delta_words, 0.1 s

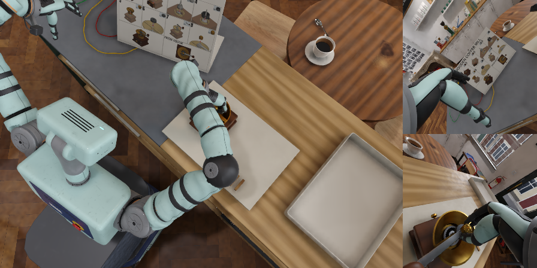R 48 908 386, 0 100 0, 94 0 -34, 17, tips 7 24 104, 17 53 105, 3 54 106. L -386 702 555, 0 100 0, -56 0 -83, 81, tips 13 10 103, 18 -89 104, 3 -90 105. Base. Camera 1073, 0 95 30, 100 0 0

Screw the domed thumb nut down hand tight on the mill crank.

R left 1 tipaway 0 open 4t501499500i500503500m500503500 L right 0 tipaway 0 B500500500
